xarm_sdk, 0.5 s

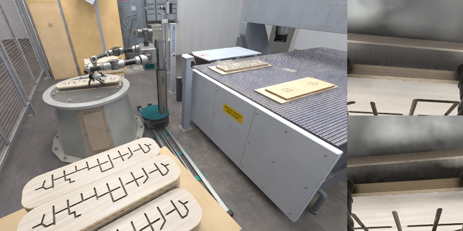R 728 -86 828, -1 26 -97, -100 -3 1, 126, tips 0 -74 146, 23 103 129, 0 74 147, -23 103 129. L 720 143 827, -1 -25 -97, 100 4 -2, 126, tips 0 73 145, 23 -103 129, 0 -74 147, -23 -102 129. Base. Camera 263 2375 1679, -19 -82 -53, -97 23 0
right.set_servo_cartesian([727.8, -85.6, 828.4, 179.6, 14.9, -88.4])
right.set_gripper_position(850)
right.move_thumb(0.0, -74.1, 145.6)
right.move_index(23.0, 102.7, 129.1)
right.move_middle(0.0, 74.2, 146.7)
right.move_ring(-23.0, 103.1, 128.6)
left.set_servo_cartesian([719.6, 143.3, 827.1, -178.9, 14.4, 92.5])
left.set_gripper_position(850)
left.move_thumb(0.0, 73.5, 145.5)
left.move_index(23.0, -102.9, 128.8)
left.move_middle(0.0, -73.6, 146.9)
left.move_ring(-23.0, -102.5, 129.2)
base.move(0.0, 0.0, 0.0)

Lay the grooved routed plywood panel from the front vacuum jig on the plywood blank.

right.set_servo_cartesian([722.5, -67.5, 800.6, 180.9, 16.3, -83.5])
right.set_gripper_position(767)
right.move_thumb(0.0, -71.6, 146.7)
right.move_index(23.0, 102.9, 128.9)
right.move_middle(0.0, 68.1, 148.9)
right.move_ring(-23.0, 102.9, 128.7)
left.set_servo_cartesian([715.3, 127.7, 800.3, -180.6, 16.3, 87.0])
left.set_gripper_position(755)
left.move_thumb(0.0, 71.2, 146.7)
left.move_index(23.0, -102.5, 128.7)
left.move_middle(0.0, -68.2, 149.0)
left.move_ring(-23.0, -103.0, 128.6)
